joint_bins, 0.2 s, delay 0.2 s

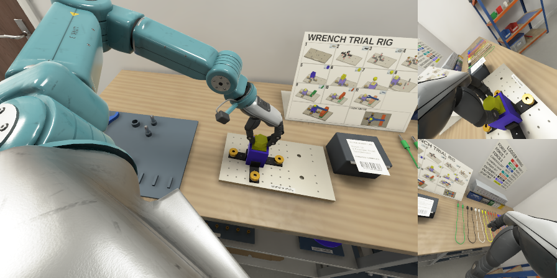R joints 145 50 -124 99 94 -65 46, 537 -279 343, 0 1 -100, 100 0 0, 96, tips 15 -12 123, 21 106 124, 4 106 125. L joints 114 68 -125 123 77 -33 14, 437 226 110, 3 -3 -100, -70 71 -5, 29, tips 15 -25 124, 24 -69 125, 6 -68 125. Torso joints 343. Base. Head 50 50. Camera 106 59 515, 42 49 -76, 76 -65 0

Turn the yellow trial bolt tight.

128 128 128 128 128 128 128 255 128 128 128 128 128 128 128 128 128 113 123 145 108 184 110 45 36 128 129 129 128 128 128 128 127 128 128 128 128 128 128 128
